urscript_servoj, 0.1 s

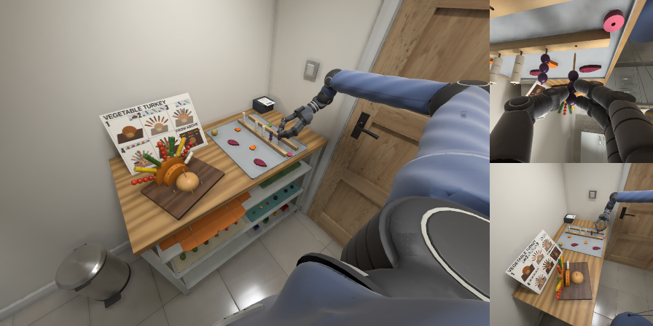R joints 91 79 -101 78 -66 56 -73, 703 -622 129, 15 81 -57, -98 17 -1, 9, tips 0 -16 176, 15 13 177, -15 18 178. Torso joints 705. Base. Camera 126 -53 665, 62 -37 -69, -51 -86 0
servoj([1.5890, 1.3703, -1.7551, 1.3536, -1.1550, 0.9728, -1.2811])
rq_move(240)
set_thumb([0.000, -0.016, 0.176])
set_index([0.015, 0.013, 0.177])
set_middle([-0.015, 0.018, 0.178])
set_torso([0.705])
set_base([0.000, 0.000, 0.0000])

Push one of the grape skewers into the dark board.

servoj([1.6462, 1.3838, -1.7693, 1.3926, -1.1529, 0.9660, -1.2105])
rq_move(255)
set_thumb([0.000, -0.001, 0.170])
set_index([0.015, 0.003, 0.173])
set_middle([-0.015, 0.003, 0.173])
set_base([0.000, 0.000, 0.0001])
